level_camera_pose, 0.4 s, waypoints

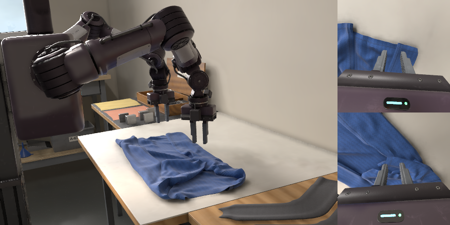R 77 398 1279, -2 100 1, 92 2 -38, 27. L -58 406 1640, -1 100 0, 93 1 38, 31. Base. Camera 1307, -2 22 97, 100 8 0
R519599570498600501592502462027 L485602660499600500593501538031 B500500500

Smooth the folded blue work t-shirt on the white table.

R519600571500600500593500463027 L487602660500600500593500538031
